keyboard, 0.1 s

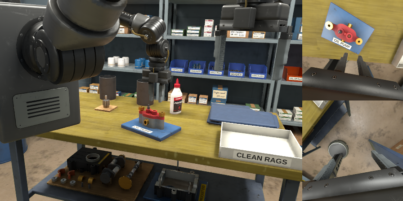R 191 75 501, 0 100 0, 71 0 -71, 110. L 27 286 1016, 0 100 0, 91 0 -41, 30. Camera 1422, 1 28 96, 100 -3 0

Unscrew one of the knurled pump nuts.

L> d7 f9 w7 q1
